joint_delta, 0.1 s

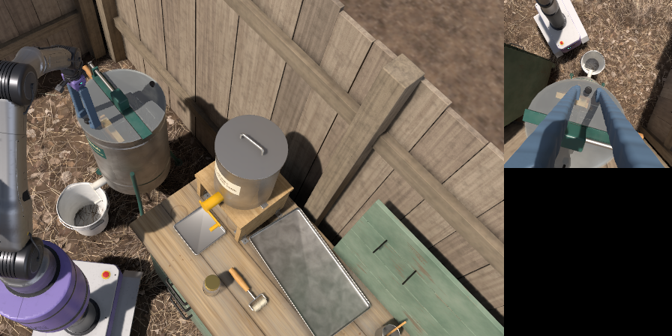R joints 1 39 98 0 44 34, 748 -10 986, -1 0 -100, 57 82 0, 55. Torso joints 245. Camera -336 -641 2837, 45 -6 -89, 9 -99 11

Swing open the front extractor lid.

R500500504500493501500
